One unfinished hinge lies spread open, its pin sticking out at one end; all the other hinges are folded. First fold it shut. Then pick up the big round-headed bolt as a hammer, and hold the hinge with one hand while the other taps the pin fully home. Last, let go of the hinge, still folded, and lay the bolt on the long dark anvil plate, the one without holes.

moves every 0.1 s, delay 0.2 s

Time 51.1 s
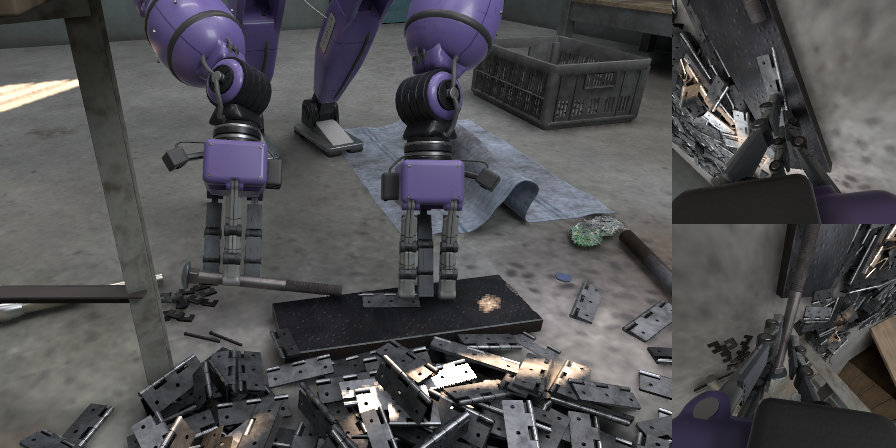C528 R462594398500581441518442420015e418501491 L529602401499589455500545589001e548483480

hold
hold
R511503502500501501500
R519505503499502503500
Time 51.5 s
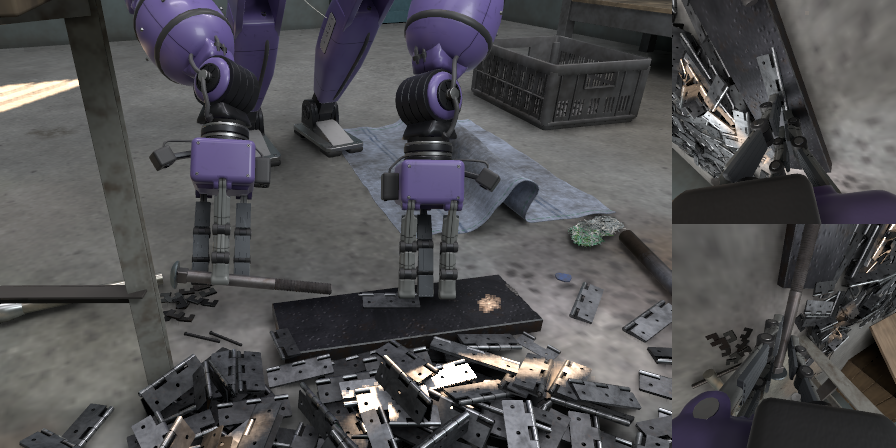C528 R462594398500581441518442420015e418501491 L529602401499589455500545589001e548482480

R515503502 L499513507
R501501500
R474500498
R463499497
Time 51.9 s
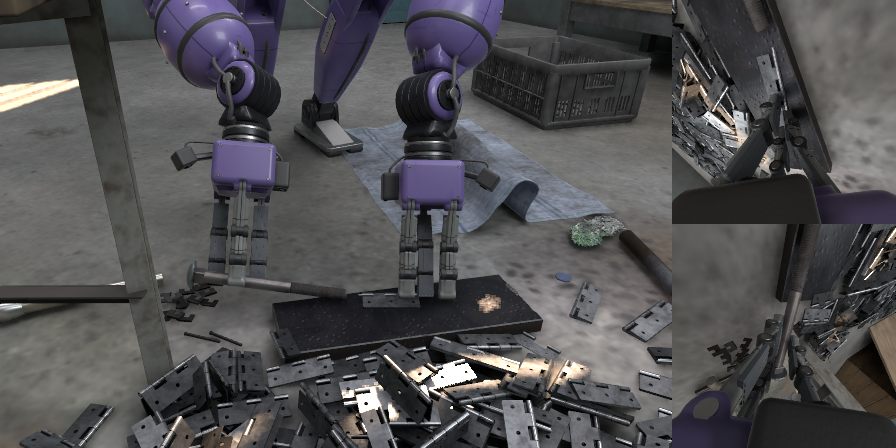C528 R467595398496580441518442420015e424502492 L529602401499589455500545589001e548482480

R520502502
R578504507 L499513507
R536500503
R494502501 L500502500500500500500
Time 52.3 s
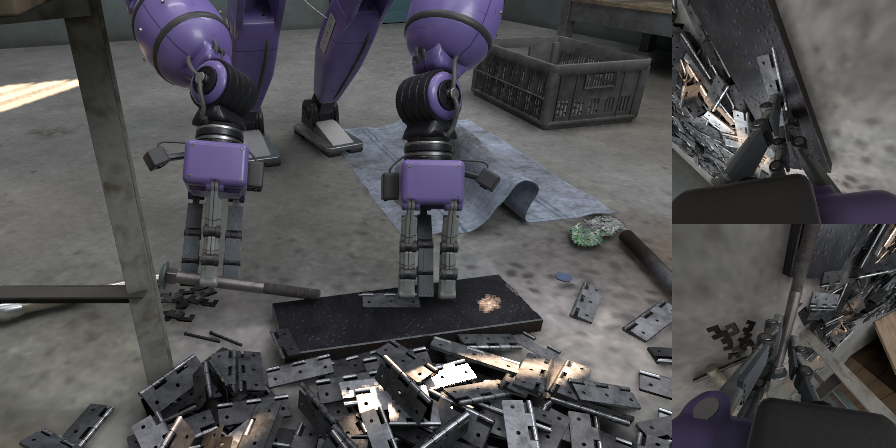C528 R470595399497580441518442421015e430503491 L529602401499589455499545589001e548482480

R488503498500499499500 L498502500
hold
R500499501500500500500 L499503501
hold
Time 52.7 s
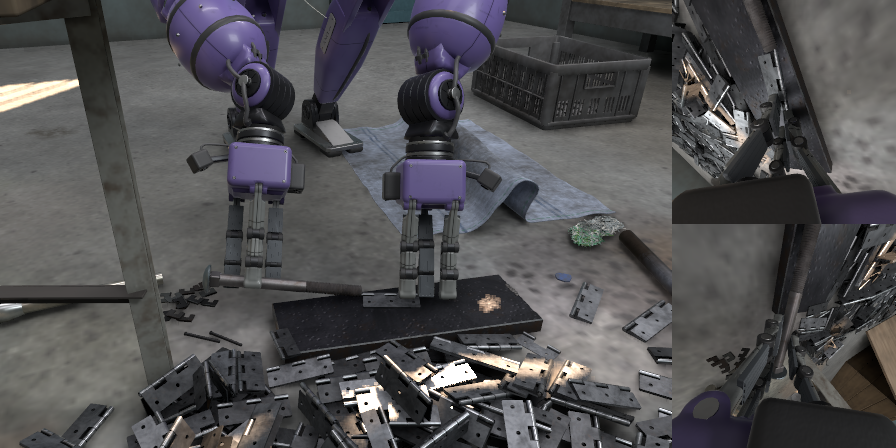C528 R472596399496580440517442420015e429503491 L529601400499589455499545589002e549482480

hold
R494498500
R487496499
R484496498
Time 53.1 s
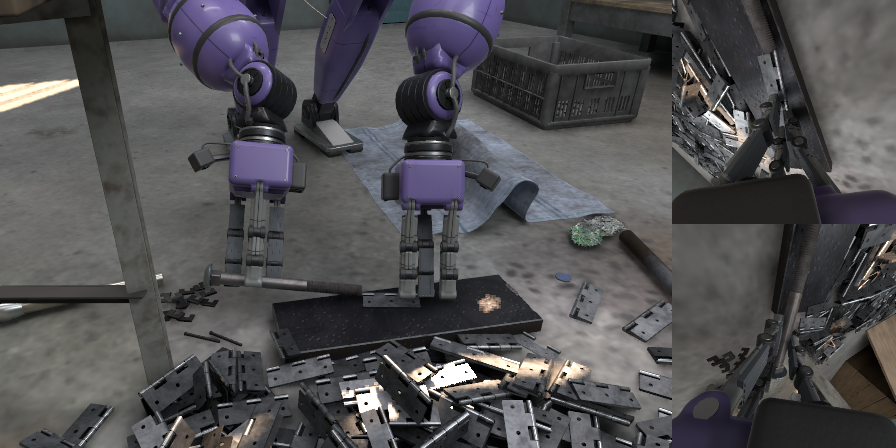C528 R472595399496580440518442421015e428503492 L529601400499589455499545589002e549482480

R484496498
R488497499
hold
R500499500
